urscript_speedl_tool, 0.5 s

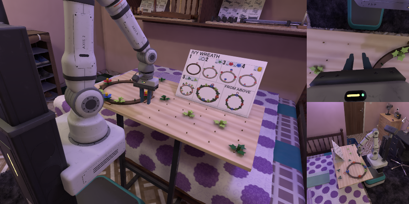R -22 412 776, -1 100 0, -91 -1 41, 26. Base. Camera 506, 2 47 88, 100 -4 0

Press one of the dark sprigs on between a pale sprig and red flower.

speedl(in_tool([0.038, -0.236, -0.002, 0.01, 0.00, 0.15]), a=5)
rq_move(196)
set_base([0.000, 0.000, 0.000])
